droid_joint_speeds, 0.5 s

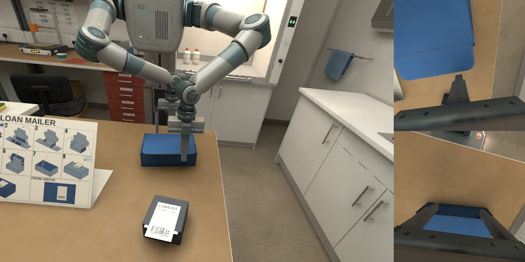R joints 75 -7 -121 103 -121 70 -61, 388 127 863, 14 1 -99, -6 100 0, 128. L joints 88 30 -124 90 -100 53 -110, 648 206 907, 11 1 -99, -8 100 0, 0. Torso joints 879. Base. Camera 1227 206 1388, -85 6 -52, 1 100 9

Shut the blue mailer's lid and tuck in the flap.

[0.00, 0.00, 0.00, -0.01, 0.00, -0.01, -0.03, 0.00, -0.04, 0.02, -0.02, 0.10, -0.05, 0.00, 0.10, 1.00, 0.000, 0.000, 0.000, 0.000]
